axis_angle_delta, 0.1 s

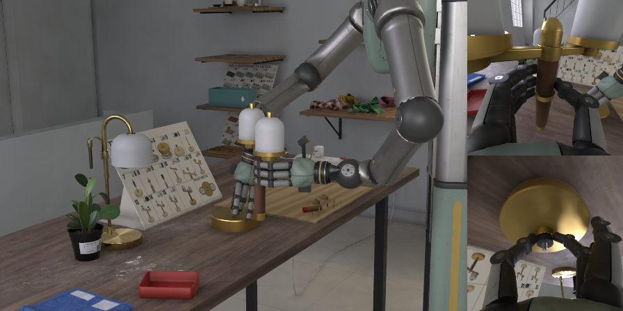R 511 -46 55, 29 10 -95, -35 94 -1, 24, tips 0 -22 144, 23 79 145, 0 20 146, -23 86 142. L 401 211 237, 99 -17 -1, -17 -99 1, 22, tips 0 21 144, 23 -19 146, 0 -19 146, -23 -21 146. Base. Camera 194 1964 653, 15 -97 -21, -99 -15 -2

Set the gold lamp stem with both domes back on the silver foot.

right position: 0.0 0.0 -0.1; gripper: 2.6; thumb: 0.0 -0.1 0.0; index: 0.0 0.0 0.0; middle: 0.0 0.1 0.0; ring: 0.0 0.0 0.0
left position: 0.0 0.0 0.2; rotation: -0.61 -0.79 0.07 0.1; gripper: 0.8; thumb: 0.0 -3.0 -1.5; index: 0.0 1.7 -0.6; middle: 0.0 1.7 -0.6; ring: 0.0 1.7 -0.6
base: 0.0 0.0 0.0
